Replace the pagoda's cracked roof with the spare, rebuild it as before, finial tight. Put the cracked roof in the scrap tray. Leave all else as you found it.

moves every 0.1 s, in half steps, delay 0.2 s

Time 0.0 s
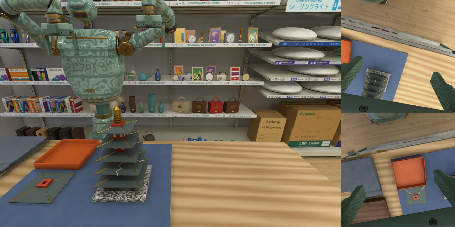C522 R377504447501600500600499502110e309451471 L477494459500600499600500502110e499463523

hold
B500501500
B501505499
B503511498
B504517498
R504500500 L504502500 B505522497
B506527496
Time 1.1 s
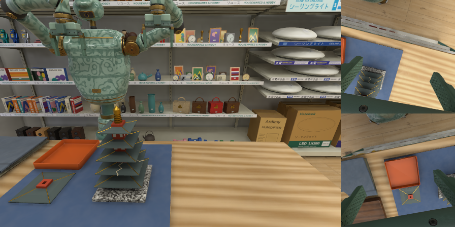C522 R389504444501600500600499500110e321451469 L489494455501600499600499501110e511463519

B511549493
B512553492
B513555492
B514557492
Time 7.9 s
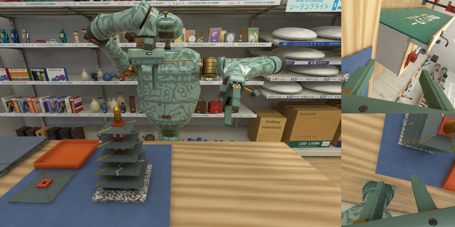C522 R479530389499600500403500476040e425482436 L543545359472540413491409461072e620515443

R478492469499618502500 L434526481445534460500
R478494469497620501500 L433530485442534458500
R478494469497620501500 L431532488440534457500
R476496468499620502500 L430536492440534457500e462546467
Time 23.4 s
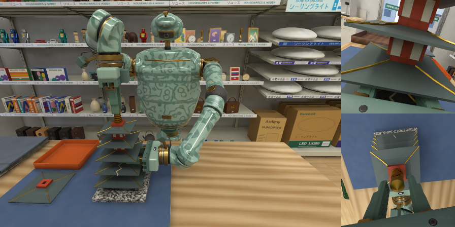C522 R459541365500600500502500600031e429494430 L458579364400500503503501600045e548544414

R499498502500608500484
R499498502500526500500
R501500503501436498500
R501500503501386498500
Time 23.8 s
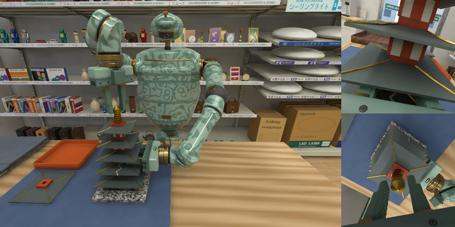C522 R459541364500600500579500561021e429494430 L458579364400500503503501600045e548544414

R501500503501376498492
R501500503500374500500
R501500503500376500500
R501500503500376500500
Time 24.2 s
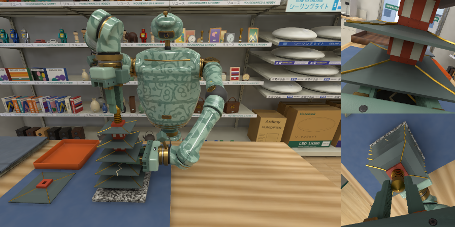C522 R459541364500600500514500599021e429494430 L458579364400500503503501600045e548544414

R501500503500376500500
R501500503500376500500
R501500503501374498500
R501500503501376498500
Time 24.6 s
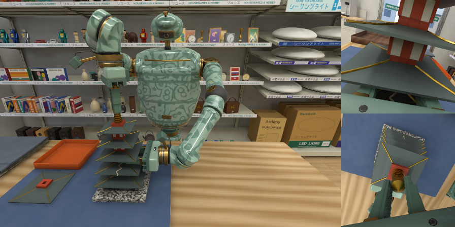C522 R459541364500600500441500580021e429494430 L458579364400500503503501600045e548544414

R501500503500376500500
R501500503500374500500
R500498504501376498500
R500498504503378499500
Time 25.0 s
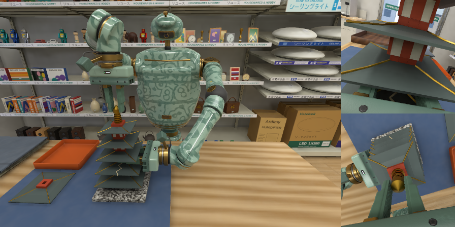C522 R459541364500600499400500493021e430493430 L458579364400500503503501600045e548544414

R500498504503376499500
R501498503500376500500
R501498503501374498500
R499498502501374498500
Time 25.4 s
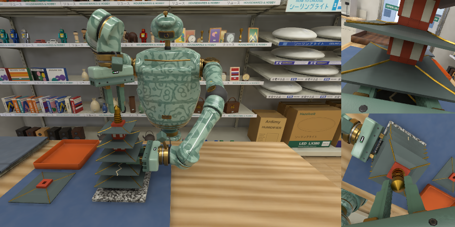C522 R459541364500600500442500419021e430493430 L458579364400500503503501600045e548544414

R499498502501376498500
R499498502500376500500
R499498502500376500500
R499498502500378500500
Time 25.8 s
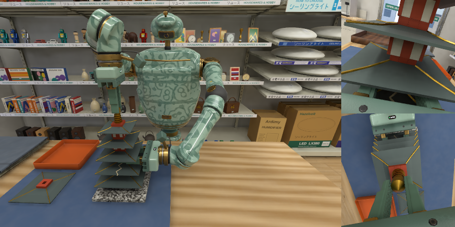C522 R459541364500600500527500404021e430493430 L458579364400500503503501600045e548544414

R499498502501386498500
R499498502500424500500
R499500502500470500500
hold
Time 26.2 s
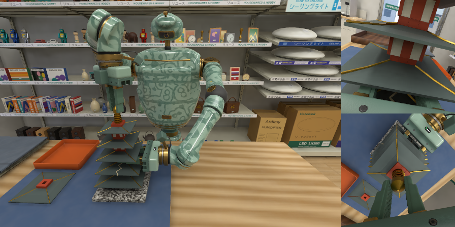C522 R459541364500600500589500455021e430493430 L458579364400500503503501600045e548544414

hold
R499500502500550500510
R499500502500600500500
R499500502500622500500
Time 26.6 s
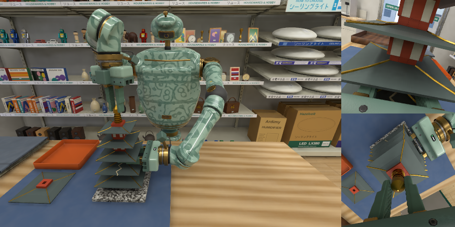C522 R459541364500600500591500458021e430493430 L458579364400500503503501600045e548544414

R501498503500624500500
R501498503500624500500
R500498500499624502500
R500500500499624502500
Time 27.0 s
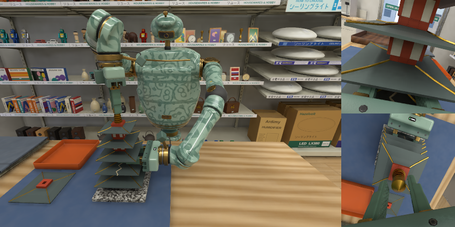C522 R459541365500600500527500404031e429493430 L458579364400500503503501600045e548544414

R502500501500624500500
R499498502500622500500
R499498502500624500500
R500500500499622502500
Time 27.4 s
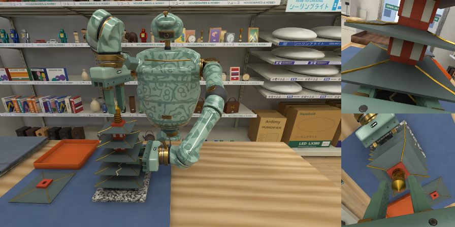C522 R459541365500600500442500418031e430493430 L458579364400500503503501600045e548544414

R500500500499622502500
R499500502500624500500
R501498503500624500500
R499498502499622502500
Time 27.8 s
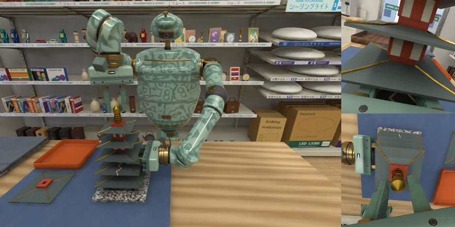C522 R459541364500600500400500493031e429493430 L458579364400500503503501600045e548544414

R502500501499622502500
R500500500500624500500
R499500502500624500500
R499498502500622500500
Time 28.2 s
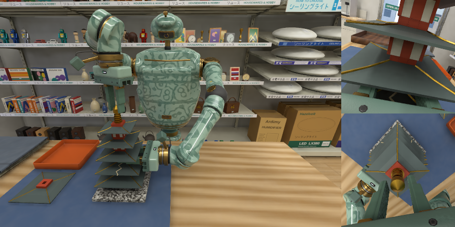C522 R459541365500600500432500573031e429494430 L458579364400500503503502600045e548544414

R499500502500622500500
R500500500500624500500
R500500500501624503500
R502500501501624503500
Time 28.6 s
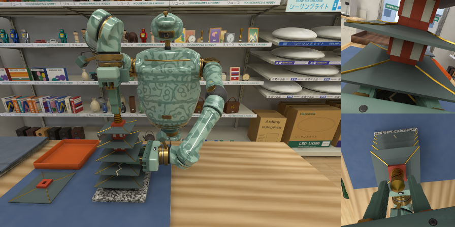C522 R459541365500600500513500599031e429494430 L458579364400500503503502600045e548544414

R501500503500608500484
R501498503500524500500
R501498503501436498500
R501498503501388498500
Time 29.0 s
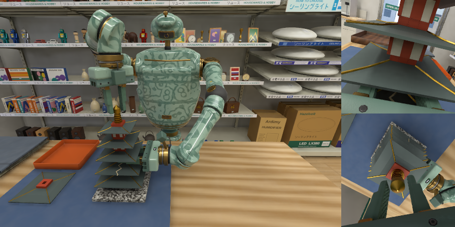C522 R459541364500600500576500565021e429494430 L458579364400500503503501600045e548544414

R499498502501376498492
R499498502500376500500
R499498502500378500500
R499498502500376500500
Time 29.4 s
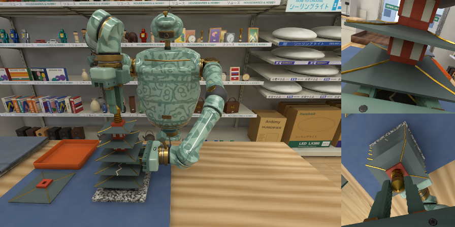C522 R459541364500600500523500597021e429494430 L458579364400500503503501600045e548544414

R499498502501376498500
R499498502501376498500
R499498502500378500500
R499498502500378500500
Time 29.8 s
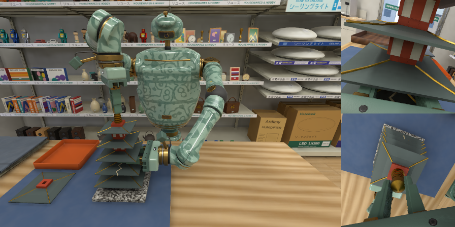C522 R459541364500600500439500580021e430494430 L458579364400500503503501600045e548544414

R499498502500376500500
R499498502501378498500
R499498502501376498500
R501498503501376498500
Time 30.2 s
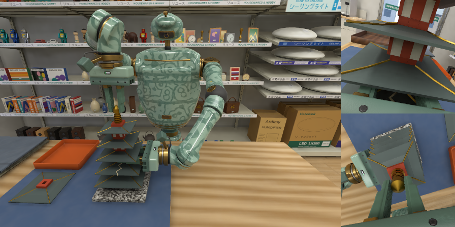C522 R459541364500600500400500504021e430493430 L458579364400500503503501600045e548544414

R501498503501376498500
R501498503501378498500
R501498503501376498500
R501498503501376498500
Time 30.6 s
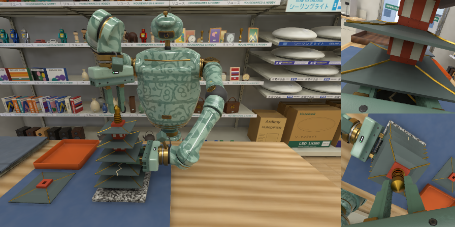C522 R459541364499600500434500425021e430493430 L458579364400500503503501600045e548544414

R501498503501376498500
R501496503503376499500
R501494503503376499500
R501492503501376498500
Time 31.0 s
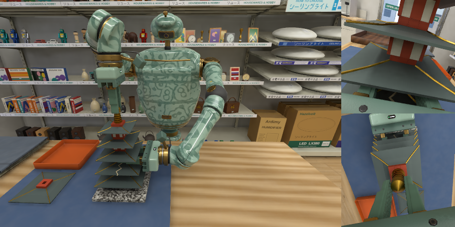C522 R459541364500600500527500404021e430493430 L458579364400500503503501600045e548544414

R501494503501384498500
R499496502500426500500
R499498502500472500500
hold
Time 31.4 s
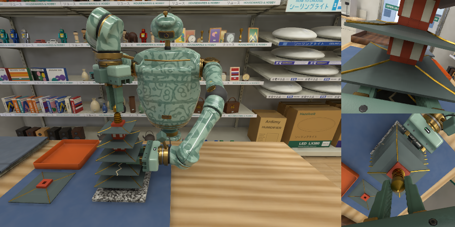C522 R459540364500600500586500449021e430492431 L458579364400500503503501600045e548544414

hold
R501488503500512500500
R500476504500526500500
R500468515499536502500
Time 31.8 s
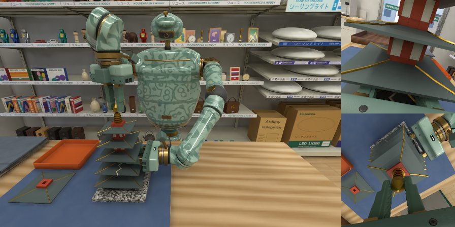C522 R459540364500600500592500460021e430492431 L458579364400500503503501600045e548544414

R498470532499536502500
R499482565500530500500
R498496597501522498500
R498526612503518499500
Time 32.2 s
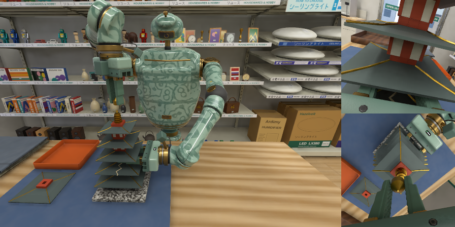C522 R459535367500600500581500441021e428488433 L458579364400500503503501600045e548544414

R496556607502518501500
R496588587502518501500 L502500501
R498610566503518499500
R498622556503518499500
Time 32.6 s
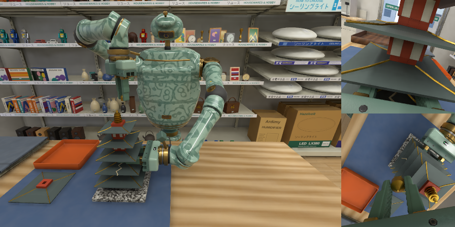C522 R459540388499600499571500429021e409484440 L458579364400500503503502600045e548544414

R497624553501518498500
R497620553501518498500 L502494501
R495622552500518500500 L500484500
R498620547500516500500 L500470500
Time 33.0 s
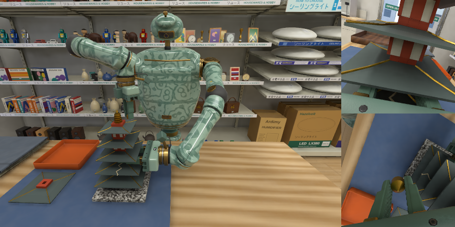C522 R458567401500600500560500420021e398499439 L458579364400500503503501600045e548543414

R499616543500514500500 L499458502
R499606532500510500500 L501444503
R500598522500506500500 L502432501
R500576511 L500424500
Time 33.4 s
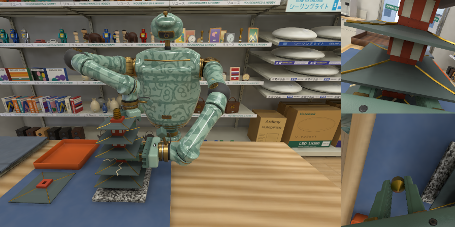C522 R458589409500600501551501414021e396509437 L458575364400501503503501600045e551539413

R500552506498502499500 L499422502
R499526502 L499420502
L502422501
R500500500 L502422501
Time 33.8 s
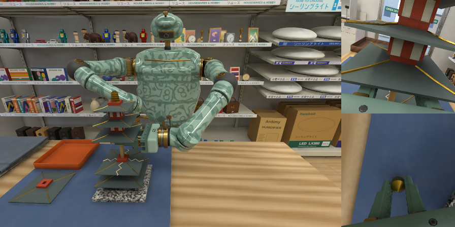C522 R458607412499600500548501412021e397520435 L458559364400501503503501600045e557525411

L500422500
L499428502
L499436502
L501452503
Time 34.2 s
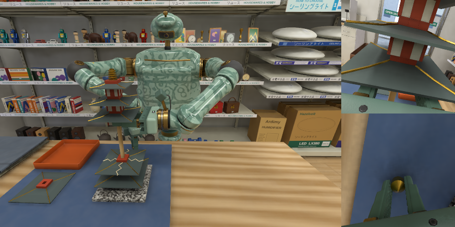C522 R458608412500600500548500412021e397520435 L458545364400501503503501600045e559517411

L501468503
L499484502
L500492500
hold
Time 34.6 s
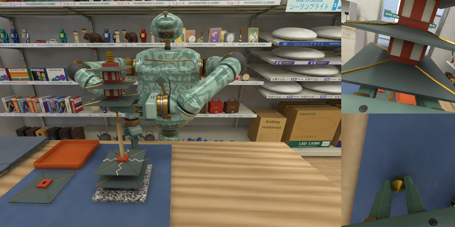C522 R457608412500600500548500412021e397520435 L458534364400500503503501600045e561511412

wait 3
R501500503
R502502501
R502506501
R500508500
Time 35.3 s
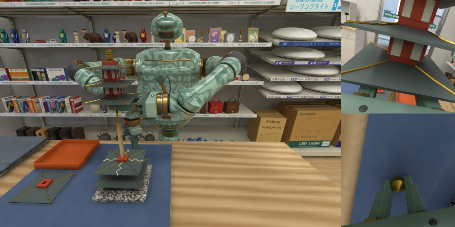C522 R458608412500600500548500412021e398520435 L458534364400500503503501600045e560511412

R501510503
R501510503
R502510501
R500510500
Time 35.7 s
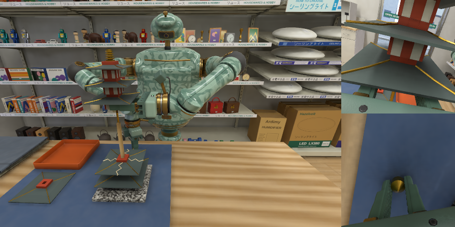C522 R458609412500600500548500412021e398521435 L458534364400500503503501600045e560511412

R499498502
R500498500
hold
hold
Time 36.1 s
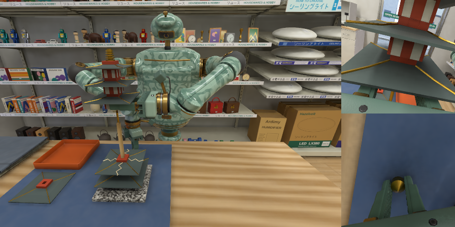C522 R458610412500600500548500412021e398522435 L458534364400500503503501600045e560511412

hold
hold
hold
R499500502500500500519
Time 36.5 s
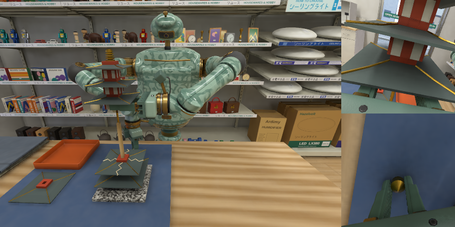C522 R458610412500600500548500412021e398522435 L458534364400500503503501600045e560511412

hold
hold
R502500501
hold
hold
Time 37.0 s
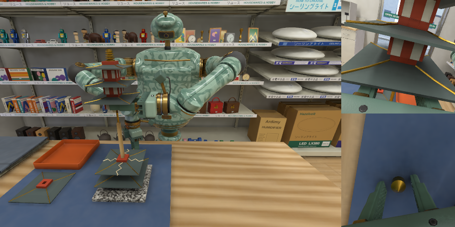C522 R458610412500600500548500412040e398522435 L458534364400500503503501600045e560511412

hold
L506498502
R499496502 L514498502
R499482502 L530498500
R498464499501500498512 L543496501
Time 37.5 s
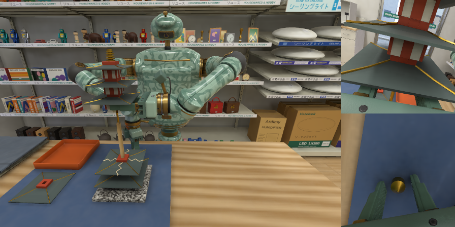C522 R458610412500600500548500412040e398522434 L459534364400500503503501600045e561511412

R496434488504506491500 L558496501
R492410473509512484500 L566498502
R484396454513520473500 L571500502
R482396438517526464500 L574498500
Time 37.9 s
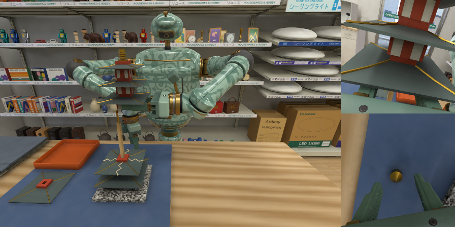C522 R457601410504600502546500411052e396518436 L469534364400500502502501600045e568509413

R480396429518528458500 L574496499
R477400425515530454500 L574498500
R472412412514532452500 L575498501
R466430401510532450500 L574498500
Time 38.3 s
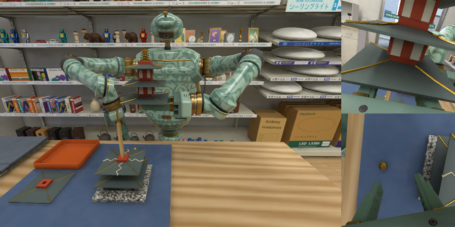C522 R453579398530595509530500404052e388514442 L484534363400500502502501600045e578508415

R461458392508530451500 L572498498e547514518
R459480392504530454500 L570498499e546514519
R478504408503524462500 L563498500e536506517
R500520433500518474500 L549498501
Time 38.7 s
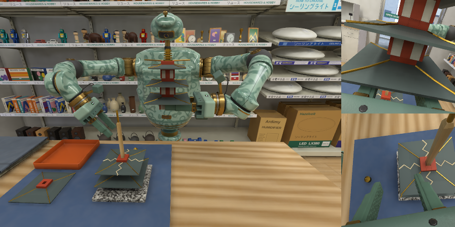C522 R445567377562578505508500400052e386518443 L499534363400501503503501600045e589509419

R516528461499510487500 L535496499
R521528485498506495500 L523498501
R517518496
R506506500
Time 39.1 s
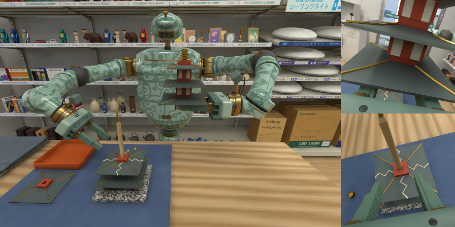C522 R446570365574567499498501400052e394526437 L509534363400500503503501600045e594510422

R502500501500500500500 L499496502
hold
hold
R510508502
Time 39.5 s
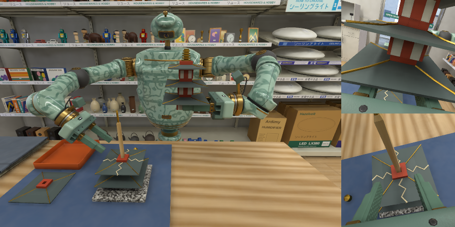C522 R447572365574567498497500400052e395528437 L509534363400501503503501600045e595510422

R521518502
R535528499
R544534499
R543536501
